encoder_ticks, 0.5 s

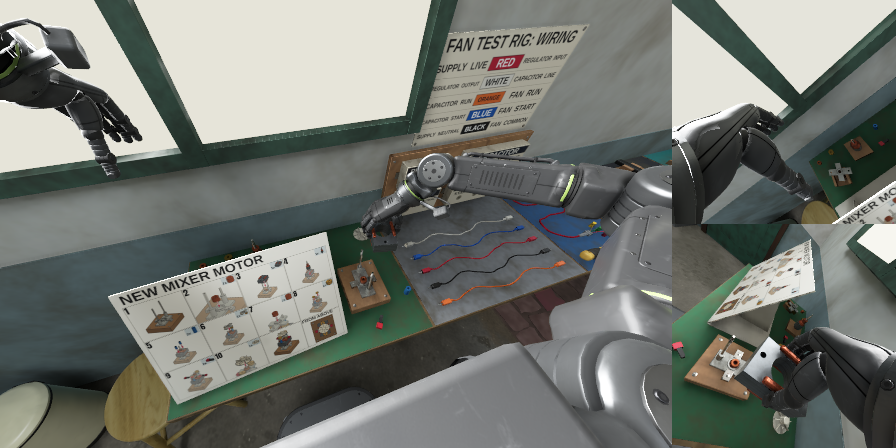R joints 97 73 -109 112 113 -52 -50, 440 -249 1011, 0 -4 -100, 22 97 -3, 52, tips 12 5 105, 17 70 105, 3 70 105, -10 70 102, -23 70 91. L joints 149 44 -124 109 100 -69 59, 499 176 1287, 0 0 -100, -100 0 0, 81, tips 13 10 103, 18 -89 104, 3 -90 105, -11 -90 102, -24 -88 86. Torso joints 791. Base. Camera 129 -26 1459, 63 -20 -75, -31 -95 0
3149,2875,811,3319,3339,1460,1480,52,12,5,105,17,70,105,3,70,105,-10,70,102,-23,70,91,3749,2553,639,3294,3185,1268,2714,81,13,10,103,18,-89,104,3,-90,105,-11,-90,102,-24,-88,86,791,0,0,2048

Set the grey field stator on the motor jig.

3131,2831,789,3378,3360,1475,1402,37,12,36,99,17,53,103,4,62,104,-10,66,102,-23,68,92,3750,2554,639,3296,3184,1269,2715,81,13,10,103,18,-89,104,3,-90,105,-11,-90,102,-24,-88,86,791,0,0,2048
